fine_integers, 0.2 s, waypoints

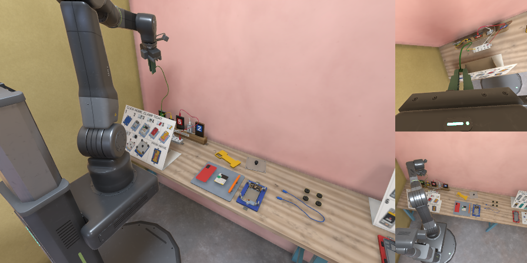R 513 195 453, 24 22 -95, -20 -94 -27, 8. Base. Camera -230 -555 711, 72 45 -52, 54 -84 2
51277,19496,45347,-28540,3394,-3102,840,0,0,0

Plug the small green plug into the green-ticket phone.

50246,24670,45182,-28693,2090,-4101,42,2,11,0
